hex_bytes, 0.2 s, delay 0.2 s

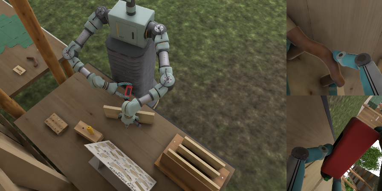R -102 1315 810, 89 43 -14, 43 -90 -4, 82, tips 0 -10 144, 64 43 148, -49 36 151. L -82 1301 560, -10 100 1, -16 0 -99, 85, tips 0 3 143, 60 -40 147, -65 -41 147. Base. Camera 2141, 2 86 52, 100 -2 0

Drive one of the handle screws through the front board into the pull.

7E37FC7FB8008008008648008008008008008008008008007FE7F97FF8037FD80E80C800800800800800800800800800800800800
